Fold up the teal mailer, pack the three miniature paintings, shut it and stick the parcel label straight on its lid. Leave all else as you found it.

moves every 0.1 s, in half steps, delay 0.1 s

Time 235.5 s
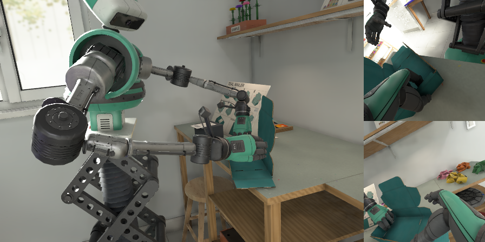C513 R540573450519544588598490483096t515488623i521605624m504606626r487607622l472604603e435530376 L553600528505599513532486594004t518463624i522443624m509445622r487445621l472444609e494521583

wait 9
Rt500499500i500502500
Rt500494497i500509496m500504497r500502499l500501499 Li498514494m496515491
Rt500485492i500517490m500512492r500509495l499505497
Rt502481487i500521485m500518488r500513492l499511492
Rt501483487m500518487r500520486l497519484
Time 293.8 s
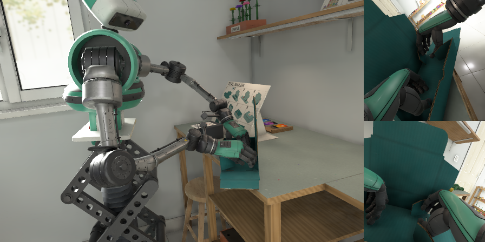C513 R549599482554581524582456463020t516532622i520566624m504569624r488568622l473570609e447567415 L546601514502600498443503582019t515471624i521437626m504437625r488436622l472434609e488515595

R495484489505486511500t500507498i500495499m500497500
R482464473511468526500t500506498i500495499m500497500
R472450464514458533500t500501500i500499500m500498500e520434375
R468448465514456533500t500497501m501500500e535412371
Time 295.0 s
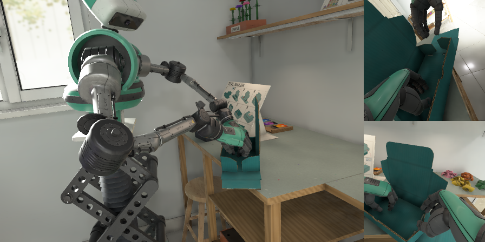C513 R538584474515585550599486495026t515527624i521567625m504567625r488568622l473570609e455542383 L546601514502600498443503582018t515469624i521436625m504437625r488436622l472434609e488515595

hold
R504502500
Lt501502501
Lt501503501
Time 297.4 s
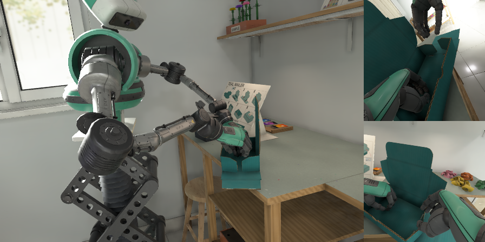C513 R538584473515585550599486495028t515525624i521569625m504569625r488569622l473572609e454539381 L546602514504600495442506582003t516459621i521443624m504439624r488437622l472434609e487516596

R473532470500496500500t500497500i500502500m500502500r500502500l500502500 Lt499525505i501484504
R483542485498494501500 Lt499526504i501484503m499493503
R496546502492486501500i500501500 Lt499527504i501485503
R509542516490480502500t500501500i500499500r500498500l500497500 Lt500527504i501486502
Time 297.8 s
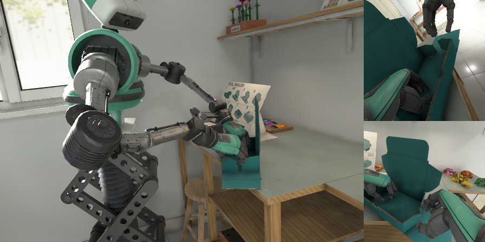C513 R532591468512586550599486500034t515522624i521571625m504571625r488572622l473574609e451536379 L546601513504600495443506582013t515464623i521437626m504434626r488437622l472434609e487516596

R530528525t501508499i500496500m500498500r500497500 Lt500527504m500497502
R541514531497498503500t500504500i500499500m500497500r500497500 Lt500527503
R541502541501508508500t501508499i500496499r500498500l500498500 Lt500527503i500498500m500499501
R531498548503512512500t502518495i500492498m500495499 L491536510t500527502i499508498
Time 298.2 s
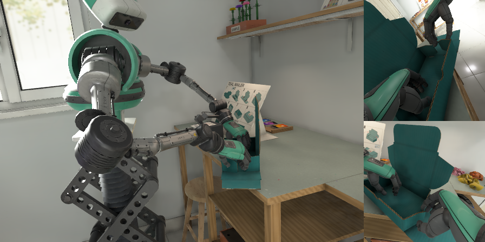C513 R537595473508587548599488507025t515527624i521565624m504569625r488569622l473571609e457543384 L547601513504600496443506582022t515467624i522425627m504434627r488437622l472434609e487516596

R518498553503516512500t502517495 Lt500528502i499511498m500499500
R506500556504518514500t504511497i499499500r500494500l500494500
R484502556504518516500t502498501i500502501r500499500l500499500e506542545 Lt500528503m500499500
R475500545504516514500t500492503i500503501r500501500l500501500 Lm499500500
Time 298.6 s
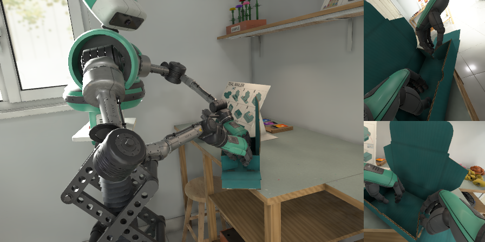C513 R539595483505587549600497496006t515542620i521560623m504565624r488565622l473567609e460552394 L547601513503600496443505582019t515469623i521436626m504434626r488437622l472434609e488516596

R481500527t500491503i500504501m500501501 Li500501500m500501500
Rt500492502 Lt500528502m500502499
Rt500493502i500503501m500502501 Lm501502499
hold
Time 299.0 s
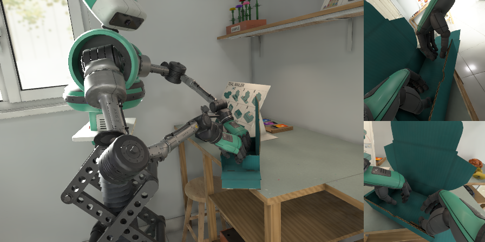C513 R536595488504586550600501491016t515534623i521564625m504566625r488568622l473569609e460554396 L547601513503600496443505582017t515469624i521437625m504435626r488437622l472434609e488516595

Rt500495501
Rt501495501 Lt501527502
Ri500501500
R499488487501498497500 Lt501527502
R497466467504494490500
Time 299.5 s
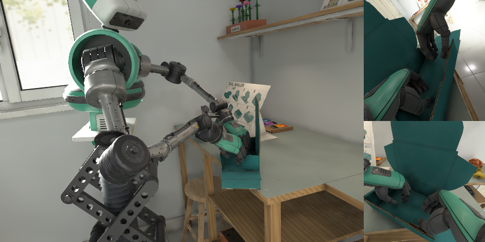C513 R536595488504586550600501491019t515532624i521566625m504567625r488568622l473569609e459554396 L547601513503600496443505582017t515469624i521437625m504436625r488437622l472434609e488516596

R496448448506490482500t500497500 Lt500525502
R494444444506488482500 Lt500525502
R487466432509494485500t500497500
R476496417516500487500t500498500
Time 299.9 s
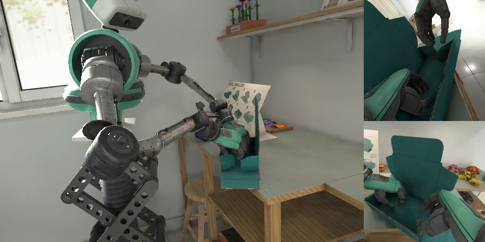C513 R534585478509584554600491497024t515528624i521567625m504567625r488568622l473569609e454540382 L547601513503600496443505582018t515469624i521437625m504436625r488437622l472434609e488516595

R468518412520502490500e434410441 Lt500524503
R467520421520500492500
R470520423518500492500
R469522415520502492500 Lt501524503
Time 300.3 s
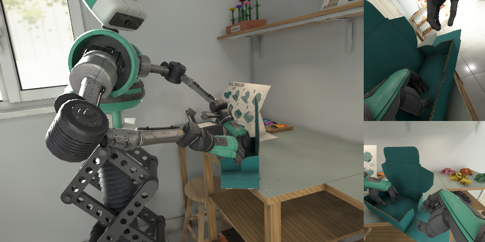C513 R528586461515575564599484495026t515526624i521567625m504567625r488568622l473569609e440526373 L547601513503600496443505582018t515469624i521437625m504436625r488437622l472434609e488516596

R465530406520504492500 Lt501523502
R467542410517504493500
R472558423511504495500
R480576441
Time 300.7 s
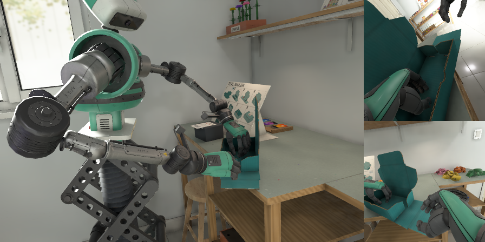C513 R521592444520565573597479491026t515526624i521567625m504567625r488568622l473569609e422527377 L547601513503600496443505582017t515469624i521437625m504436625r488437622l472434609e488516596

R487584462502502499500 Lt500523503
R496574491
R504556516
R509540531 Lt500522503
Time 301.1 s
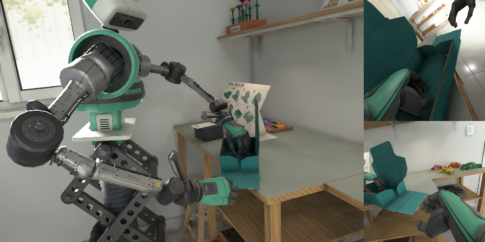C513 R518607439522564574597479490026t515526624i521567625m504567625r488568622l473569609e421536382 L547601513503600496443505582017t515469624i521437625m504436625r488437622l472434609e488516596

R507528538
R507512543
R507498549
R507490553
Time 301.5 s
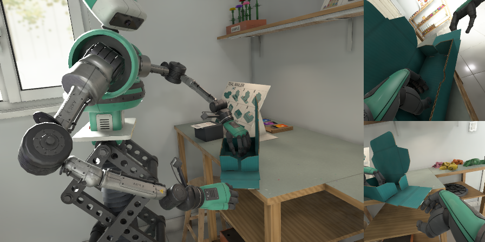C513 R519611446522564574597479490026t515526624i521567625m504567625r488568622l473569609e422541385 L547601513503600496443505582017t515469624i521437625m504436625r488437622l472434609e488516596

R506490556i500501500 Lt501522503
R508490555
R509488553
R512484549500500500500 Lt501521502
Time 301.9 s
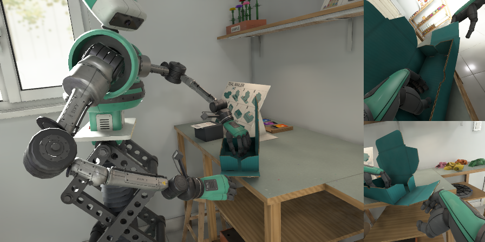C513 R520609457522564574597479490026t515526624i521567625m504567625r488568622l473569609e423545388 L547601513503600496443505582017t515469624i521437625m504436625r488437622l472434609e488516596

R517478541499500498500
R527470528498500494500
R533464517494500492500t500499500i501501500m500502500r500501500l500501500
R540462514494500490500
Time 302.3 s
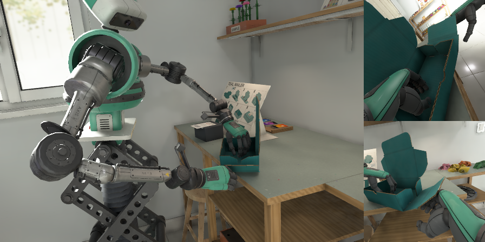C513 R523606463523564574597477490026t515526624i521567625m504567625r488568622l473569609e425547389 L547601513503600496443505582017t515469623i521437625m504436625r488437622l472434609e488516596

R540468512492500492500m500501500
R527482508494500496500
R512494504497500497500i500502501 Lt500521503
hold
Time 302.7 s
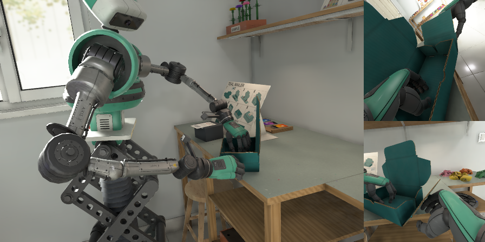C513 R530599465527566571595471491027t515525624i521567625m504568625r488569622l473570609e429548388 L547601513503600496443505582017t515469623i521437625m504436625r488437622l472434609e488516596

R503500501i500502501
Rt500499500i500503500m500501500r500501500l500501500
R506496508497498493500
R508490520491496478500 Lt500520504
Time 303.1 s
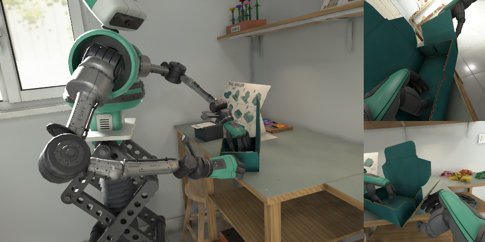C513 R530599466528565570595469492029t515525624i521569626m504569625r488569622l473571609e428548389 L547601513503600496443505582017t515469623i521437625m504436625r488437622l472434609e488516596

R511484528486492467500t500498500i500504500m500502500r500502500l500502500
R511482526484488466500t500499500m500501500r500501500
R513482521484486466500t500497500i501506500m500503500r500503500l500503500
R515486515484484468500t500499500i501505500m500501500r500501500l500501500
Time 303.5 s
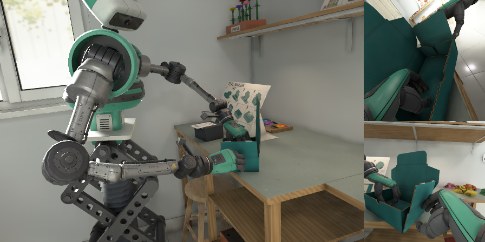C513 R532596470538565566585448503033t515523624i521571625m504571625r488571622l473573609e425554396 L546601513503600496443505582017t515468625i521437625m504436625r488437622l472434609e488516596

R516484517484480472500t500497500i501507500m500503500r500503500l500503500
R516478524483474481500t500498500i501505500m500501500r500501500l500502500 Lt501521502
R516474528482472488500t500497500i500505500m500502500r500502500l500503500
R515472535483470490500
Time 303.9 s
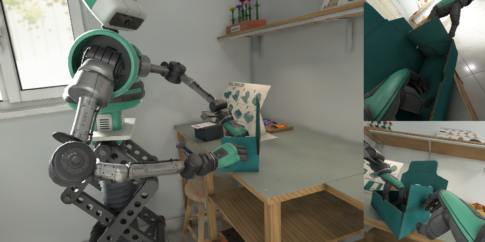C513 R534592473537566565574437522036t515521624i520570624m504573625r487574622l473576609e433552392 L547601513503600497443504582021t514472625i521437625m504436625r488437622l472434609e488516596

R516478534481468491500i502509502e582464457
R515488531481464491500i502511503e588458461 Lt504513501
R517498521479460491500i502507502e593454468 Lt504512501
R518500517478460494500i501505501m500499500r500499500e591452475 Lt505511501
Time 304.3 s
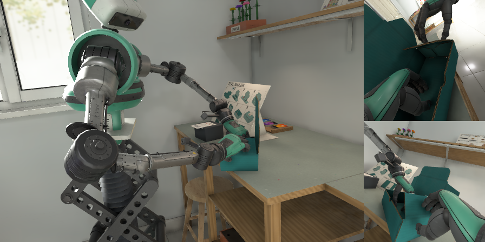C513 R536588478529571564563436543042t515519624i521578626m504574625r487574622l473577609e445547386 L547601513503600497443504582022t513474625i521437625m504436625r488437622l472434609e488516595

R516502513478460494500t500501500i500498499l500499500e584454483 Lt505511502
R512504512477462492500t501507500i499493499m500500501l500498500e574460491 Lt505510502
R509506511476462490500t501516497i499488498m500498500r500499500e565468499
R509504511475462491500t502525493i499485497m500495499e559474506 Lt506509502
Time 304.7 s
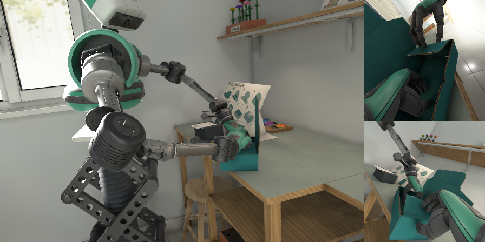C513 R538589480516580557541442570031t515525624i521573625m504570624r488573622l473575609e465537383 L546601513503600497443504582021t513473624i521437625m504436625r488437622l472434609e488516596

R508504508481470495500t500495501i500499500m500502501 Lt506508502
Rm501503501 Lt506507502
Rt498489502m501504502 Lt507506502
Rt499495501m500504502 Lt507506502
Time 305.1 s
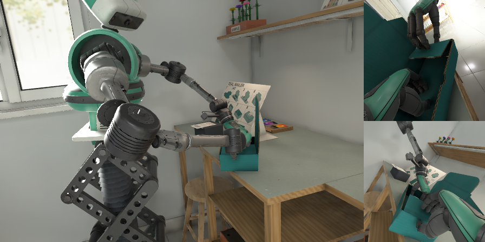C513 R539589480511585552530447579035t515521625i521572625m504571624r488573622l473575609e470534383 L546601514503600497443504582021t514472624i521437625m504436625r488437622l472434609e488516596

Rt500499500m500503502 Lt507506502
Rt500502499m500503501 Lt507506502
R505504502498500501500t500503499i500499500m500500501r500499500l500498500 Lt507505502
R503506507487492499500t500506499i500498500m500499500
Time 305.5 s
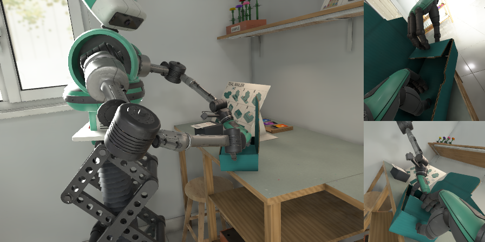C513 R538589480511585552530447579037t515521624i521572625m504573626r488573622l473575609e470534383 L546601514503600497443504582020t514471624i521437625m504436625r488437622l472434609e488516596

R502508510474486500500t501512498i500495499m500496499r500498500l500497500 Lt507504502
R503508512467482499500t502520495i499491498m500494498r500498500
R503508512465482499500t501513497i500495499m500496499r500495500l499496500
R503508512466482501500t500504500i500501501m500499500 Lt507504501
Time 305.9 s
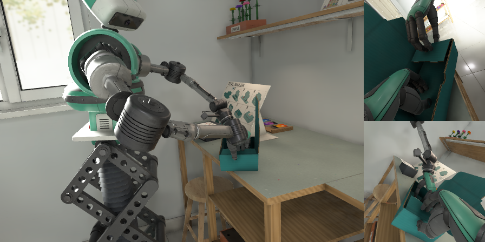C513 R538591480508592537522462590026t515527623i521567624m504570624r488570622l473572609e476530384 L546601514503600498443504582020t514471625i521437625m504436625r488437622l472434609e488516596

R503510512467484503500t500502500l500498500
R503512512467486505500i500502500 Lt508503501
R502514510467488505500t500502500 Lt508502501
R501518508472490505500
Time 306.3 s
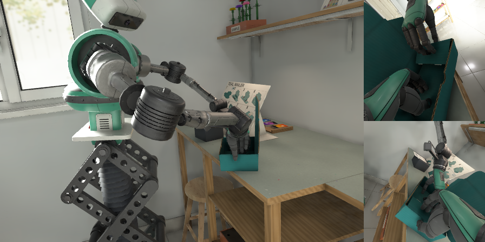C513 R538592481503599513511487598028t515526624i521569624m504570625r488567622l473569609e486526389 L546601514503600498443504582019t515471624i521437625m504436625r488437622l472434609e488516596

R502524506477492503500
R502528506482492503500
R502528506484494502500
R502526506486494502500t500505499i500497500m500498500r500498500l500498500 Lt508502501
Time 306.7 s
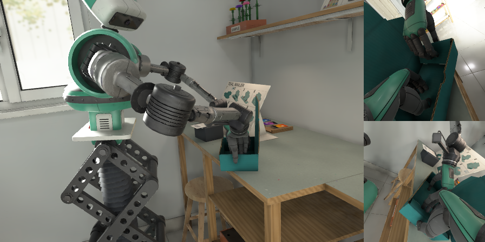C513 R538596481501600499507501600029t515526624i521570624m504570625r488567622l473569609e491526393 L546601514503600498443504582019t515470624i521437625m504436625r488437622l472434609e488516596

R502526506487496501500t500506499
R502520504492496501500t500508499i500496500
Rt500509498m500498500l500499500
Rt501511498i500496500r500499500l500498500
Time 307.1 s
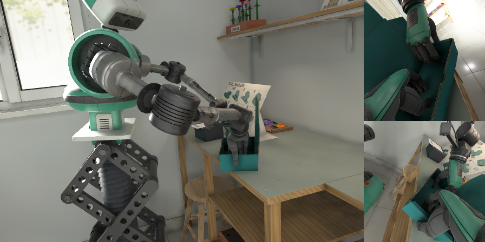C513 R538599481501600493504507600026t515527624i521567625m504568625r488565622l473567609e493527395 L546601514503600498443504582019t515470624i521437625m504436625r488437622l472434609e488516596

R503504503501500502500t501512497i500495499m500497499
Rt501513497i500495499r500498500l500498500 Lt508501502
Rt501514497i500494499m500497500
Rt501514496i500494499m500498500
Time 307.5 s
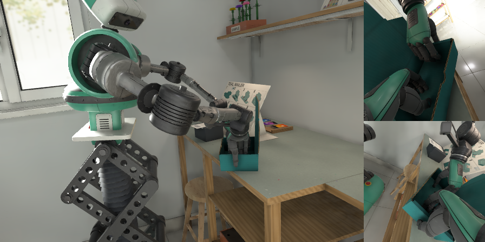C513 R538599480500600492504508600022t516529624i521566625m504565624r488563622l473565609e493527395 L546601514503600498443504582019t515470625i521437625m504436625r488437622l472434609e488516596

Rt501516496i500493499m500498500r500499500l500499500 Lt508501501
Rt501517495i500492498m500497499r500498500l500498500
R504502505504500500500t501518495i500491498
R504502500507500501500t501519494
R507502497509500501500t501521493i499490497 Lt508501500
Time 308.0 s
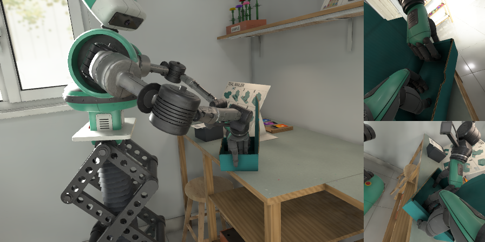C513 R538599480500600493505507600020t516530624i521565625m504563624r488561622l473563609e492527395 L546601514503600498443503582019t515470625i521437625m504436625r488437622l472434609e488516596

R509502496509500501500m500497499
R509502496509500501500t501522493i499487496m500495499r500499500l500499500
R511502495509500501500t501522492i499486495m500494498 Lt507501501
R512502493508500499500t501522492i500485495
